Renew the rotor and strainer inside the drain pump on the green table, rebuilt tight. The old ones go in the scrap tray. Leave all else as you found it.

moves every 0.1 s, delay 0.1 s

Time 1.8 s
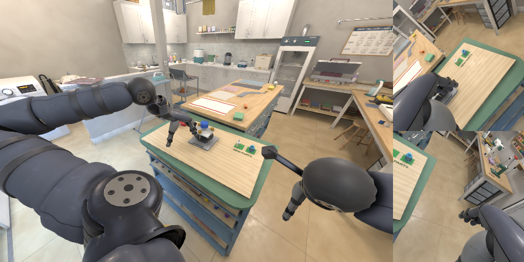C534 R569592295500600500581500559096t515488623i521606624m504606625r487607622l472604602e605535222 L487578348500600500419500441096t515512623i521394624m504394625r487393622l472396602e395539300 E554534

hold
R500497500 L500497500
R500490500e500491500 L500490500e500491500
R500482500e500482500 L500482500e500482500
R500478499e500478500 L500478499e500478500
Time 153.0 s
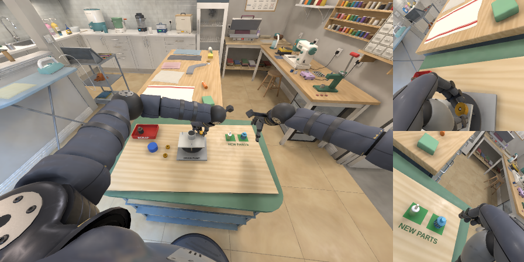C546 R575621364500600500514500599096t515488623i521606624m504606625r487607622l472604602e610554270 L508629370501600500555500417018t514470624i523437625m506437625r490457555l478459551e445562335 E522546

L499495500499550500500t500501500i500495500m500496500e458486494
L499496500499552500500i500497500e457491491
R499500500 L498499500500552500500t500501499i500499500m500499500e459492489
L498500500500551500500
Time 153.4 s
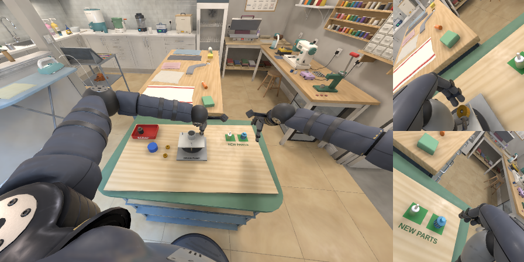C546 R575621364500600500514500599096t515488623i521606624m504606625r487607622l472604602e611554271 L508627370500600500483500401024t514472624i523433625m506433625r490457555l478459551e429557333 E522546

Re500500501 L500499500500545500500e477490491
L500497501500538500500t500502500m500499500r500502504l500501503
L501495501500534500500t501502501i501499500
L500496501499531500500r500502507l501502506
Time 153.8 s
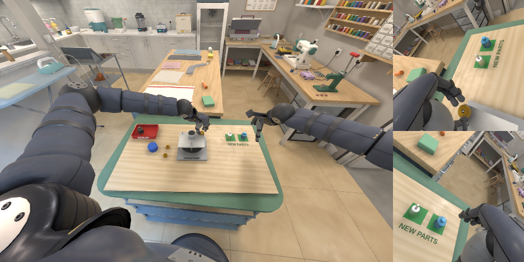C546 R575621364500600500514500599096t515488623i521606624m504606625r487607622l472604602e610554271 L508626370499600500423500436026t514474623i523433625m506433625r490458558l478459553e417552329 E522546

L500499501500529500500t501501501m500499501r500501504l501501503
L501500501500529499500
L501501500500531500500r500500502l500500502
L501500499500535500500e505535500
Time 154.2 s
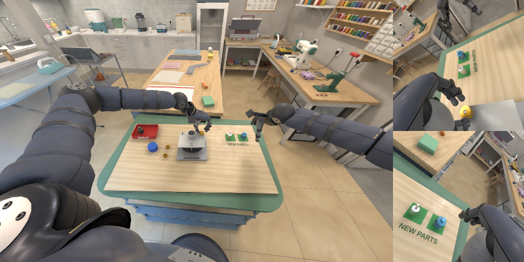C546 R575621364500600500514500599096t515488623i521606624m504606625r487607622l472604602e610554271 L508626370499600500403499476028t515475624i524432625m506432626r490459563l479461556e418555329 E522546

L500501498500538500500r500500502e512543501
L498504499500542500500r500500502l500500502
L499505500500548500500
L500506500500551500500
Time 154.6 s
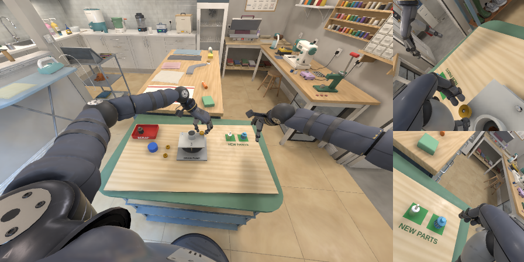C546 R575621364500600500514500599096t515488623i521606624m504606625r487607622l472604602e611555271 L508627370500600500408500539028t515475624i524432625m506432626r490459565l478461559e429569332 E522546

L500506500500552500500r500501501l501500501
L500504500501547500500e556497508
L500502499501539501500e548491504
L499500500501525501500
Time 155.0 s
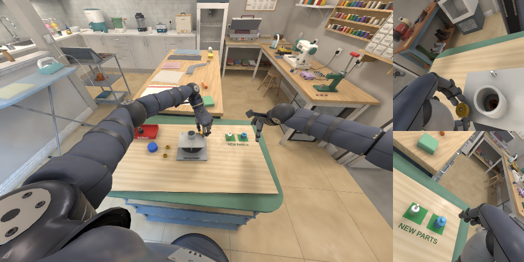C546 R575621364500600500514500599096t515488623i521606624m504606625r487607622l472604602e610554270 L507629370501600500448501586028t515475624i524432625m506432626r490460566l479461560e446570334 E522546

L499500500500511501500
hold
hold
hold
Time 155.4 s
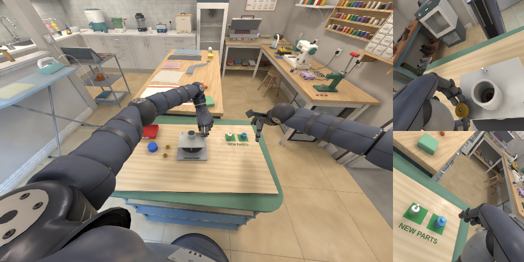C546 R575621364500600500514500599096t515488623i521606624m504606625r487607622l472604602e610554270 L507629370500600499463501593028t515475624i524432625m506432626r490460566l479461560e455568334 E522546

hold
L501500501501498500500t500495500i500503501m500506500
L500499501
L499499500500498500500t500495500i500504500m500506500
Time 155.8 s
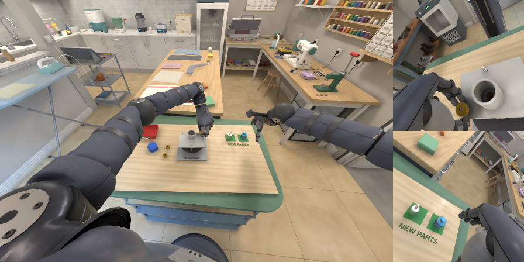C546 R575621364500600500514500599096t515488623i521606624m504606625r487607622l472604602e610554271 L507629370500600500461500592022t515472624i524434626m506436626r490460566l479461560e454568334 E522546

L499500500500497500500t500497499m500502499
L499500500500497500500t501489497i499506498m500505497r500499498l500500498
L500500500500495500500t502486496i499506498m500506497r500500497
L500500500500484500500t502486496i499507498m500507497r500500497l501500497
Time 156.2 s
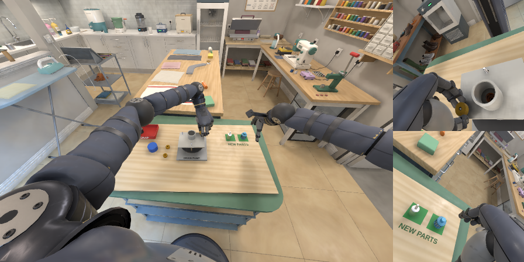C546 R575621364500600500514500599096t515488623i521606624m504606625r487607622l472604602e610554270 L507629370500600500456500590017t514469624i524437625m506438625r490460565l479461558e452569334 E522546

L499499500500472500500t503484495i499508498m500508497r500500497e464499499
L498499500500459500500r500500497l501500497
L499499499500450500500t503483494i498509497m500508497r500500497
L499499499500447499500t503481494i498511497m499509497r500500497l500500498e444495488
